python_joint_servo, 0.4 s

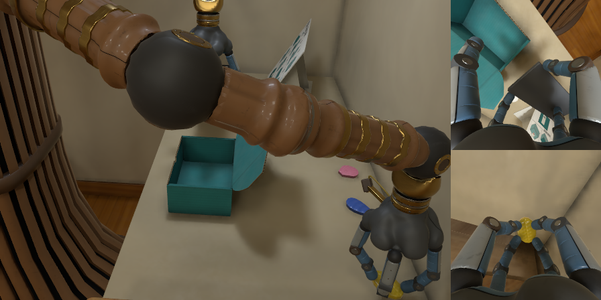R joints 42 79 -109 66 86 -67 51, 808 -378 69, 4 0 -100, 91 -41 3, 41, tips 0 -26 178, 29 0 179, 0 34 180, -27 -2 178. L joints 54 84 -108 142 72 -80 89, 418 146 207, 0 -8 -100, -100 1 0, 92, tips 0 60 178, 115 0 177, 0 -52 178, -123 0 175. Torso joints 408. Base. Camera 505 -939 689, -2 85 -53, 100 5 3
right.servo_j([0.739, 1.383, -1.900, 1.148, 1.505, -1.161, 0.885])
right.gripper.move(0.041)
right.move_thumb(0.000, -0.026, 0.178)
right.move_index(0.029, 0.000, 0.179)
right.move_middle(0.000, 0.034, 0.180)
right.move_ring(-0.027, -0.002, 0.178)
left.servo_j([0.945, 1.465, -1.878, 2.480, 1.261, -1.393, 1.559])
left.gripper.move(0.092)
left.move_thumb(0.000, 0.060, 0.178)
left.move_index(0.115, 0.000, 0.177)
left.move_middle(0.000, -0.052, 0.178)
left.move_ring(-0.123, 0.000, 0.175)
torso.move(0.408)
base.move(0.000, 0.000, 0.000)

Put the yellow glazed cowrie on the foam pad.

right.servo_j([0.740, 1.384, -1.900, 1.152, 1.505, -1.161, 0.886])
right.gripper.move(0.026)
right.move_thumb(0.000, -0.020, 0.175)
right.move_index(0.018, 0.000, 0.174)
right.move_middle(0.000, 0.021, 0.174)
right.move_ring(-0.018, 0.000, 0.174)
left.servo_j([0.675, 1.413, -1.767, 2.438, 1.289, -1.434, 1.768])
left.gripper.move(0.076)
left.move_thumb(0.000, 0.050, 0.176)
left.move_index(0.116, 0.000, 0.177)
left.move_middle(-0.001, -0.038, 0.175)
left.move_ring(-0.122, 0.000, 0.175)
